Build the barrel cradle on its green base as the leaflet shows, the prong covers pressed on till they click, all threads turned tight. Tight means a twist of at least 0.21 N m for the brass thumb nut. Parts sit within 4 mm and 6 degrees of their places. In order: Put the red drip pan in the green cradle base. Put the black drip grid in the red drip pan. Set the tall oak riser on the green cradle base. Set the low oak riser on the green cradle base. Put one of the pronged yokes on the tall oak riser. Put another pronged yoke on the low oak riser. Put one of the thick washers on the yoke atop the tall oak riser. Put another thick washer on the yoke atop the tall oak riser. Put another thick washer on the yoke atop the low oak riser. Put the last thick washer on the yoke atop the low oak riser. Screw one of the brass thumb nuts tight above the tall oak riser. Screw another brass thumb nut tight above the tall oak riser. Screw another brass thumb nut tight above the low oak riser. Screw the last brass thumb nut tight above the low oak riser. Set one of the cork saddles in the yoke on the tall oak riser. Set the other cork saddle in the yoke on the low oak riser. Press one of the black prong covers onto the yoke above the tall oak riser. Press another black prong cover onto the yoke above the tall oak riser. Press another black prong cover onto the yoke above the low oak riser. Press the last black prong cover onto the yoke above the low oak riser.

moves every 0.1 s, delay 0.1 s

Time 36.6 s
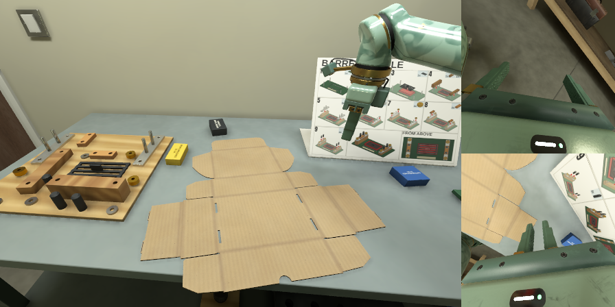C534 R571566363500600500558500581018e604522299 L430716144529551419418469451110e418616185 E486534

B512569582
B511568581
R501498498 B511567579
B510563575
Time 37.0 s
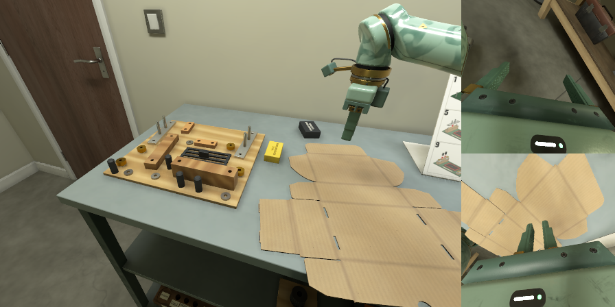C534 R572566362500600500558500581018e605522299 L431716144530551419418470451110e419616185 E486534

B510558569
B510552563
B509546555
B507538546
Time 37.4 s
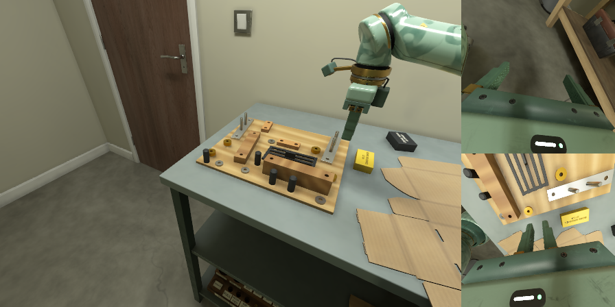C534 R572566362500600500558500581018e605522299 L431716144530551419418470451110e419616185 E486534

B506530536
B505521526
B503513515
hold
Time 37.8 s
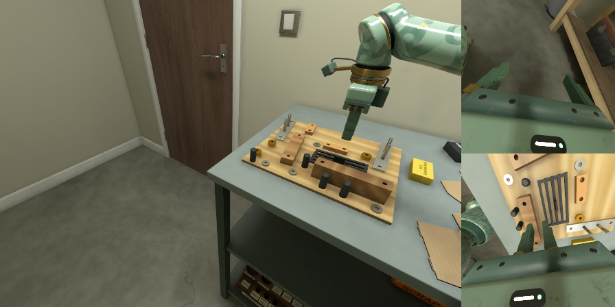C534 R572566362500600500558500581018e605522299 L431716144530551419418470451110e419616185 E486534

hold
hold
hold
hold
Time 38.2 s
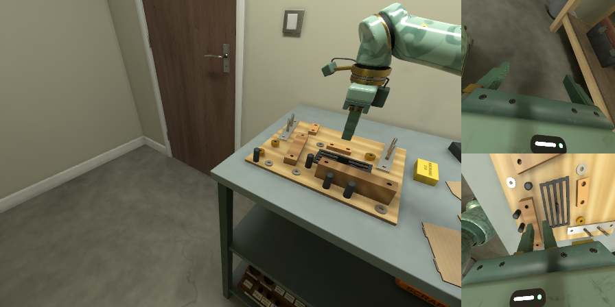C534 R571566362500600500558500581018e605522299 L431716144530551419418470451110e418616185 E486534

hold
hold
R505500506
R510500514
R515504523500499500500
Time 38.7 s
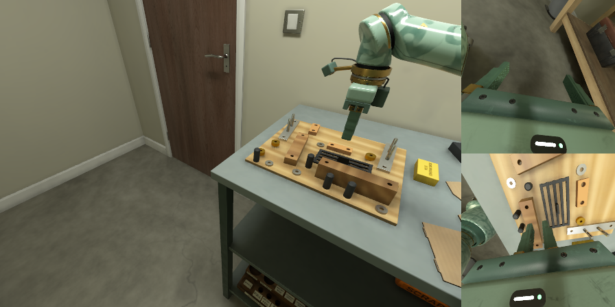C534 R573566364500600500558500581018e603522300 L431716144529551419418470451110e419616185 E486534

R518509527
R515520522500499500500
R510528514
R505526506
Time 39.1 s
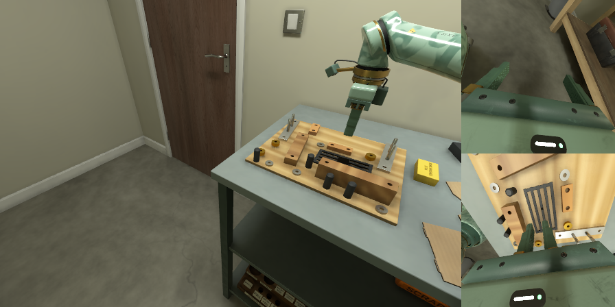C534 R579572374500600500557501582018e598526305 L431716144530551419418470451110e419616185 E486534

R501517502
R500507500
R500502499
hold
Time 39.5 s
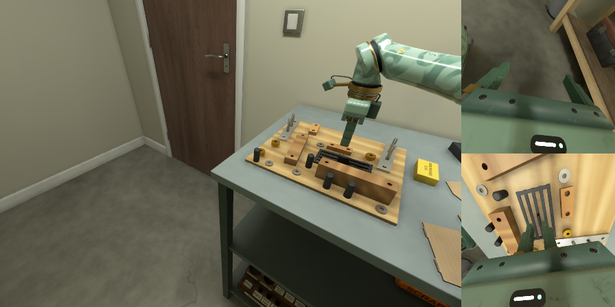C534 R580578375500600500557500582018e598529305 L431716144529551419418470451110e418616185 E486534

hold
hold
R502504498
R504511497
R506519496500501500500
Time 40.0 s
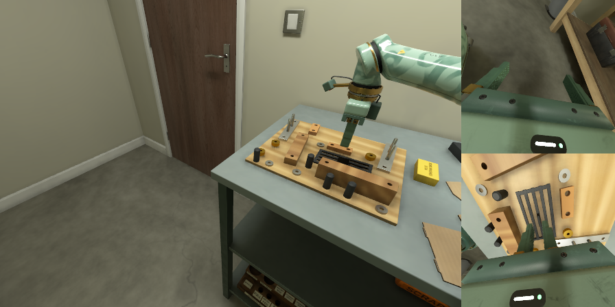C534 R580580374500600500557500582018e600530304 L431716144530551419418470451110e419616185 E486534

R506524496
R504524497
R501520499
R500514500
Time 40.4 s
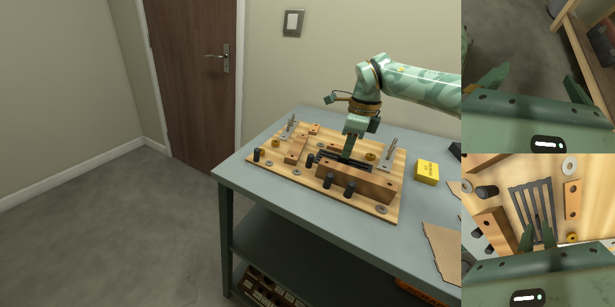C534 R582589373500600500558500582018e602534304 L431716144530551419418470451110e418616185 E486534

R500508499
R500503499
hold
R500500500
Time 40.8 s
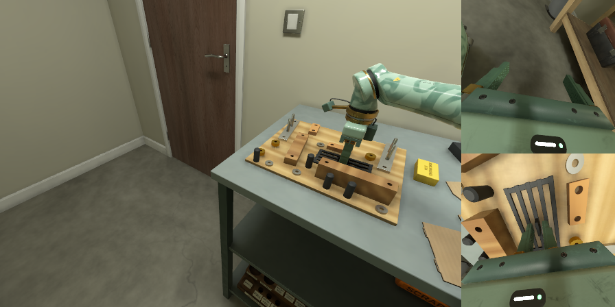C534 R582593373500600500558500581018e603535304 L431716144529551419418470451110e418616185 E486534

hold
R500499500500500500482
hold
hold
hold
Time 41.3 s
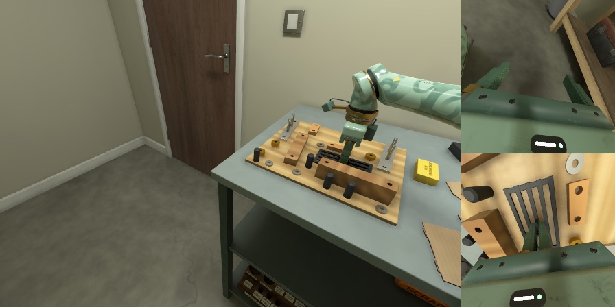C534 R582592373500600500558500581005e603535304 L431716144529551419418470451110e418616185 E486534

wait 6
R500498499
R500490499
R501479499
R500460500
R500444499
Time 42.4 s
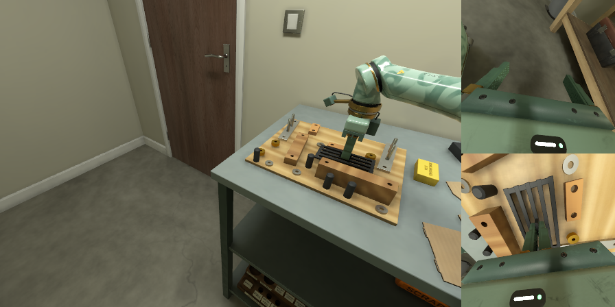C534 R582584373500600500558500582005e602531303 L431716144529551419418470451110e418616185 E486534

R501439497500497500500
R503444495500492500500
R507458490500484500500
R509471484500476500500
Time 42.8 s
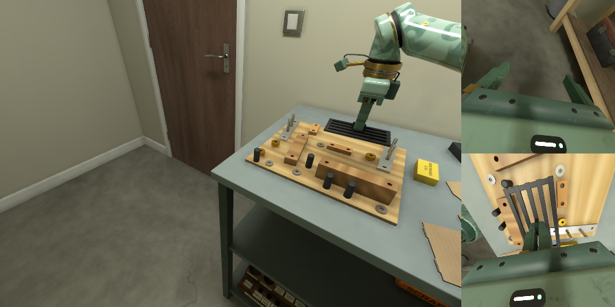C534 R584561371499600501547500588005e600520301 L431716144530551419418470451110e419616185 E486534

R514485479500468500500
R515495476499464500500
R514499477499465500500
R512499480500469500500
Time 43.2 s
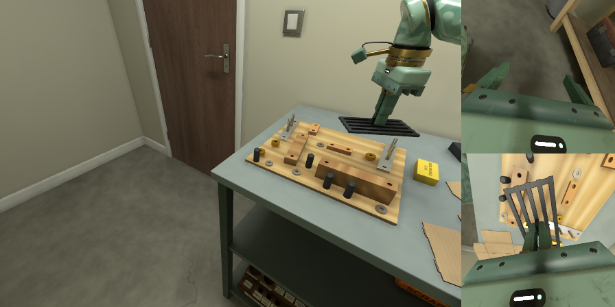C534 R589557362500600501500499600005e609518293 L431716144529551419418470451110e418616185 E486534

R509500485500478500500
R506500491499486500500
R502500496499494500500
hold
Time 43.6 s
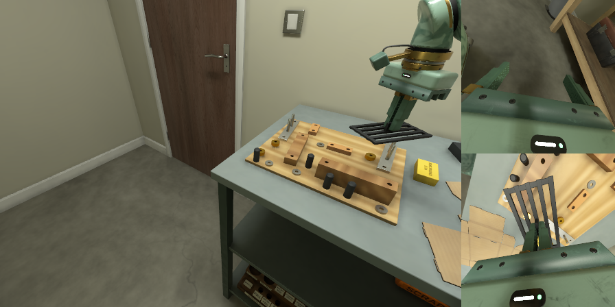C534 R592557358500600500477500597005e613518290 L431716144529551419418470451110e418616185 E486534

R500499499
hold
hold
B499497497
B497493492
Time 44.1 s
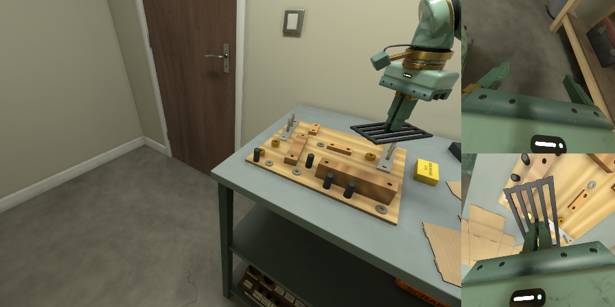C534 R592557358500600500477500597005e613518290 L431716144530551419418470451110e419616185 E486534

B495488486
B493482480
B491477474
B490473468
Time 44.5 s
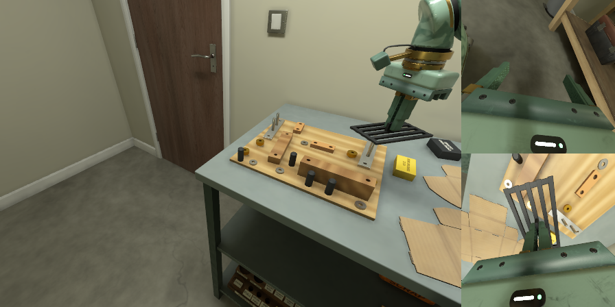C534 R592557358500600500477500597005e613518290 L431716144530551419418470451110e419616185 E486534

B488468463
B486464459
B483460454
B482457450
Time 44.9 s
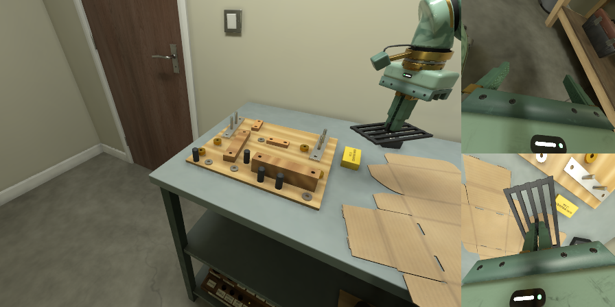C534 R592557358500600500477500597005e613518290 L431716144530551419418470451110e419616185 E486534

B481455447
B480453445
B479450443
B479449441
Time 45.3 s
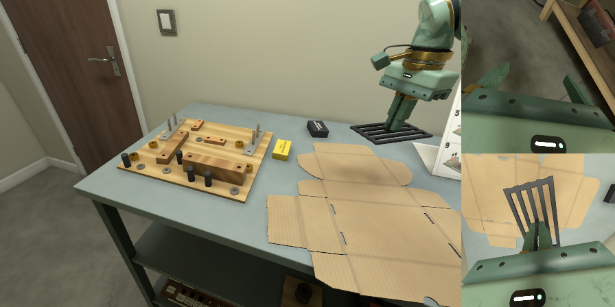C534 R592557358500600500477500597005e613518290 L431716144530551419418470451110e419616185 E486534

B478448440
B478448439
B478449440
B478449440
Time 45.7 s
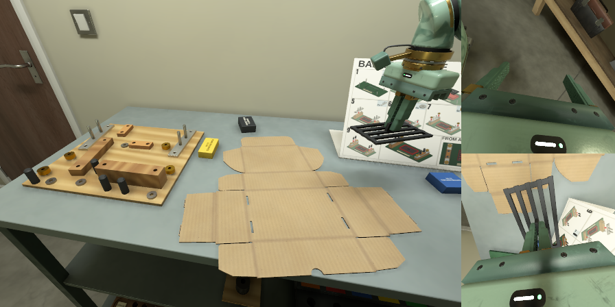C534 R592557358500600500477500597005e613518290 L431716144529551419418470451110e418616185 E486534

B479450442
B480452445
B481455448
B482457450
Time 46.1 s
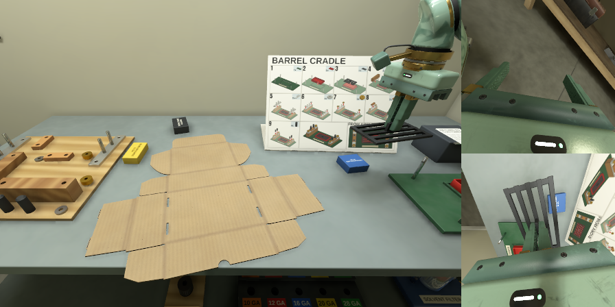C534 R592557358500600500477500597005e613518290 L431716144529551419418469451110e418616185 E486534

B484460454
B485464458
B487469464
B489473468
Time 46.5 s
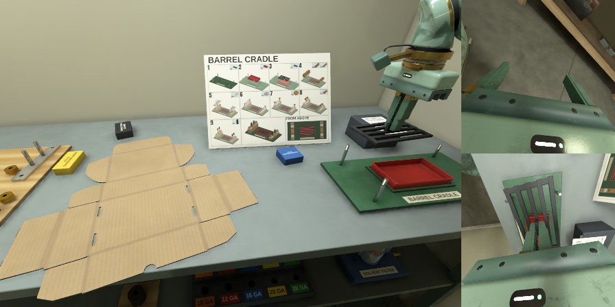C534 R592557358500600500477500597005e613518290 L430716144529551419418469451110e418616185 E486534

B492477474
B494482480
B495487486
B497493492
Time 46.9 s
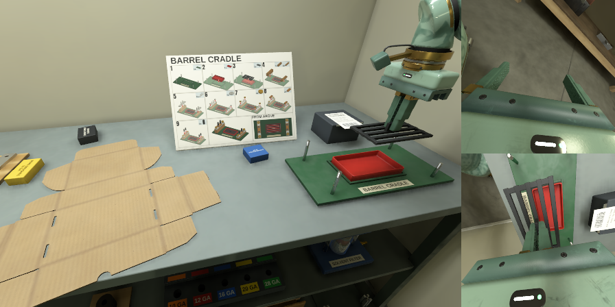C534 R592557358500600500477500597005e613518290 L430716144529551419418469451110e418616185 E486534

hold
hold
R500506503
R502516506500501500500
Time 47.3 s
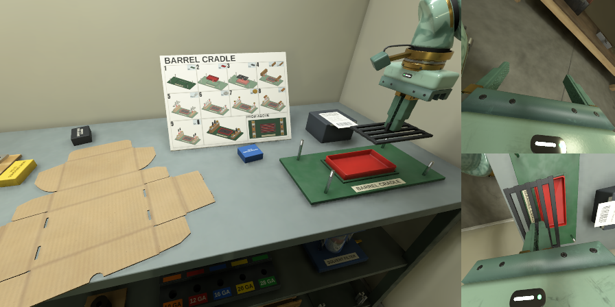C534 R592558358500600500477500597005e613519290 L431716144529551419418470451110e419616185 E486534

R503531513
R502541519500501500500
R502544519500501499500
R502539517501501499500
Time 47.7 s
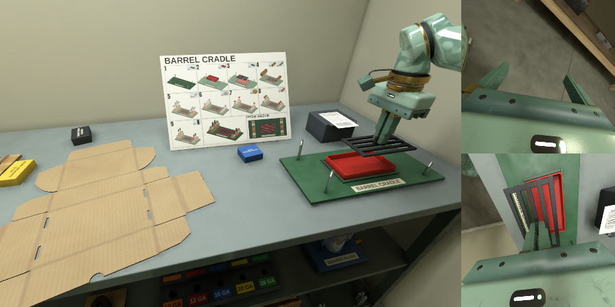C534 R593574365500600499479501598005e611525295 L431716144530551419418470451110e418616185 E486534

R502528512
R501517508
R500508503
hold
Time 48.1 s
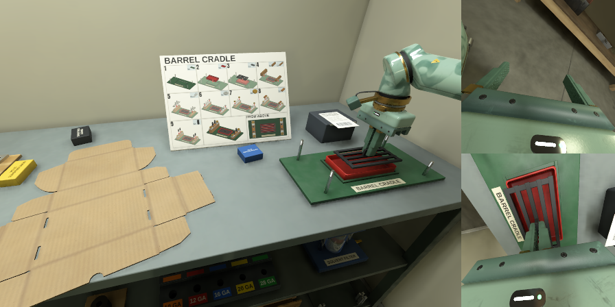C534 R593583369501600500480500598005e609529298 L431716144529551419418470451110e418616185 E486534

hold
hold
R500499500
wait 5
R501499499
hold
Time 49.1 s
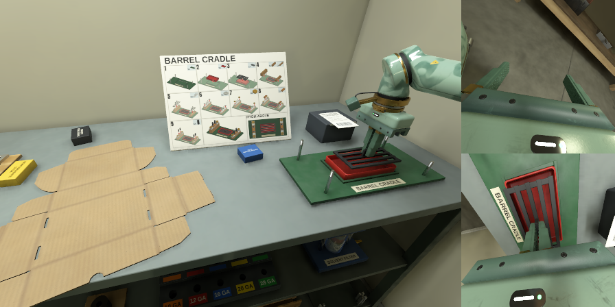C534 R593583369501600500480500598005e609529298 L431716144529551419418470451110e418616185 E486534

hold
hold
R500500500
R500503501
R500504502
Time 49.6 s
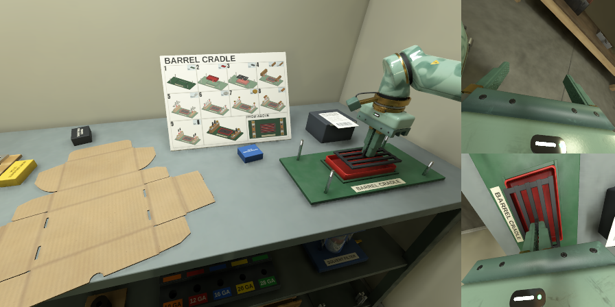C534 R594583369501600500480500598005e609530298 L431716144529551419418470451110e418616185 E486534

R501505503500499500500
R501504502
R500505501
R500505500
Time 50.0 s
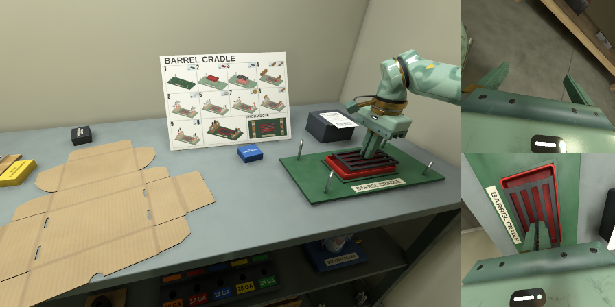C534 R594586370501600500479500598005e608531299 L431716144529551419418470451110e418616185 E486534

R500505500
R500505500
R500506500
R500500500500500500500
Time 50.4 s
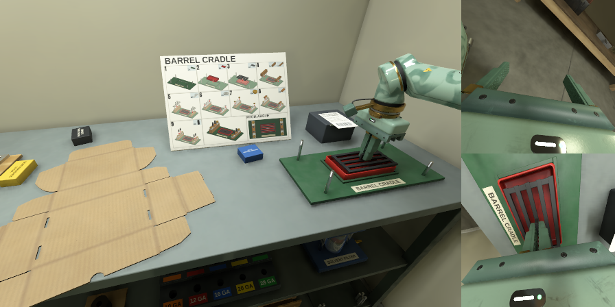C534 R594587370502600501479499598005e608531299 L431717144530551419418470451110e419616186 E486534

R501498500500500501500
hold
hold
hold
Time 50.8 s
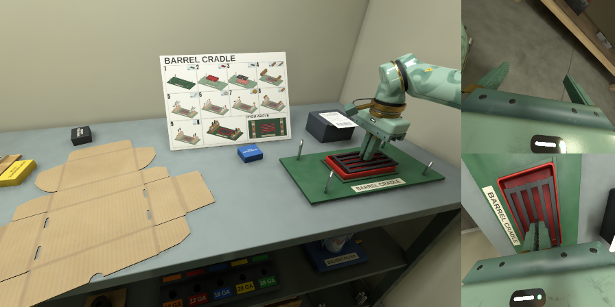C534 R594587370501600501479499598005e609531299 L431716144529551419418470451110e418616185 E486534

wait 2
R501498499499499501500
R501497499
R500497499499499501500
R499498499499499502500
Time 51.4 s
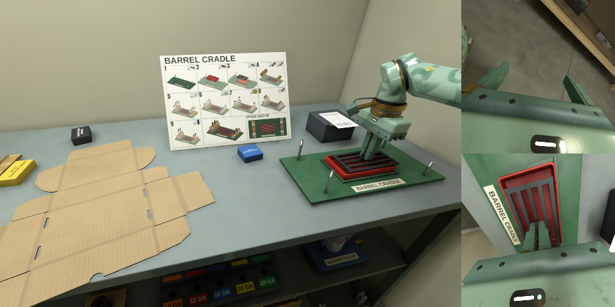C534 R594586370500600500478500598005e608531299 L431716144529551419418470451110e418616185 E486534

R499501499
R500504499
R500505499500500501500
R500506499
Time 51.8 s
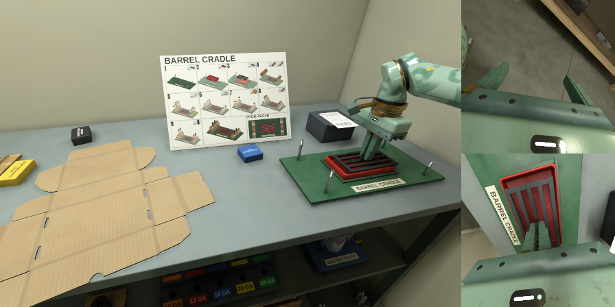C534 R594587370499600500477500597005e609531299 L431716144530551419418470451110e419616186 E486534

R500500500500500500500
R500499500499500501500
hold
R500499499500500500500
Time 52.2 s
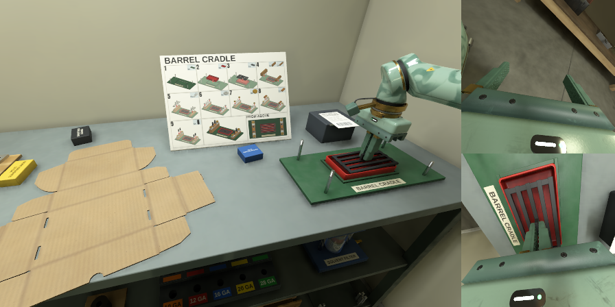C534 R594587370498600499477500597005e608531299 L431716144529551419418470451110e418616185 E486534

hold
hold
hold
R500498499
R500497499
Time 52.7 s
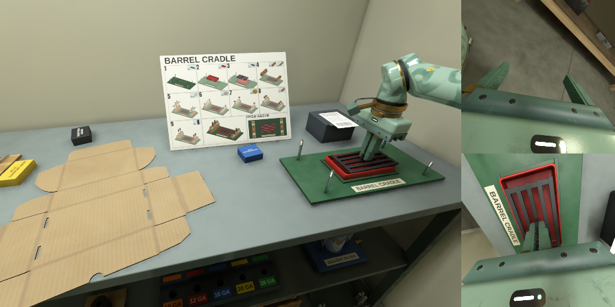C534 R594587370498600500477500597005e608531299 L431716144529551419418470451110e418616185 E486534

R500497499499500502500
R499498499499501503500
R499501500
R500503500500500501500
